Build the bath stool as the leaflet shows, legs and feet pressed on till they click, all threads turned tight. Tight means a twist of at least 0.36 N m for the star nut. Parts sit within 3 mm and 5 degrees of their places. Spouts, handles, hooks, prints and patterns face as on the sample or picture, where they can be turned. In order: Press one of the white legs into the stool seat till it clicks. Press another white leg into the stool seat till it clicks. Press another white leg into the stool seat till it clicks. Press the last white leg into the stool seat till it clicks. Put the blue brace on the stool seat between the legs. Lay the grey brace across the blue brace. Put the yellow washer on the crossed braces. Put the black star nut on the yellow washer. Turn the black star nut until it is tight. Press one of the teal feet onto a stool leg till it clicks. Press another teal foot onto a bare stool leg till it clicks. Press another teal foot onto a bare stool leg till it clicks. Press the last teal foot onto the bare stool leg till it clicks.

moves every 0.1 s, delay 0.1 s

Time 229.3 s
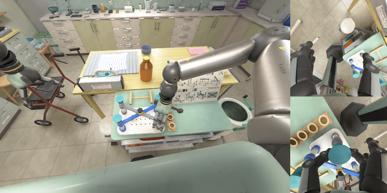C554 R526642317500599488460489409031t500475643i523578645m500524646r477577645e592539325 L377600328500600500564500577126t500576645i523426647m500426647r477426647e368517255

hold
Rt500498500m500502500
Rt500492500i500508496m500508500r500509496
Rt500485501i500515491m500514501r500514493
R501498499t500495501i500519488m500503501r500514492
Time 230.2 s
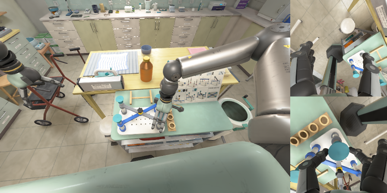C554 R526636317500599487460488409055t500462645i523600631m500535647r477600632e593534323 L377600328500600500564500577126t500576645i523426647m500426647r477426647e368517255

R501465499t500488500m500512500r500503498
R501464499t500487500m500512500
R501467499t500487500m500512500e502478492
R501471499t500487500m500512500e499471490
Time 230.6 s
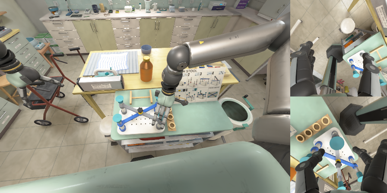C554 R526622317500599488460489409079t500451645i523602629m500547647r477602630e595528321 L377600328500600500564500577126t500576645i523426647m500426647r477426647e368517255

R501478499m500509500e498478492
R500486499t500495500e499489496
R501493499
hold
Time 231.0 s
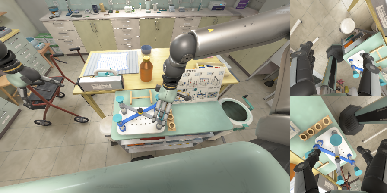C554 R526614317500599488460489409098t500441645i523602629m500557647r477602629e595519317 L377600328500600500564500577126t500576645i523426647m500426647r477426647e368517256

hold
hold
hold
hold
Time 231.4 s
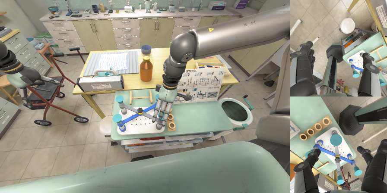C554 R526614317500599487460488409099t500441645i523602629m500557647r477602629e595518317 L377600328500600500564500577126t500576645i523426647m500426647r477426647e368517255

hold
hold
hold
hold
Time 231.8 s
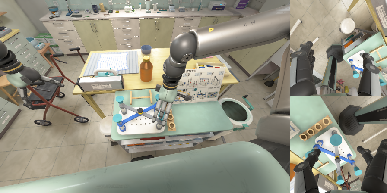C554 R526614317500599487460488409099t500441645i523602629m500557647r477602629e595519317 L377600328500600500564500577126t500576645i523426647m500426647r477426647e368517255

done
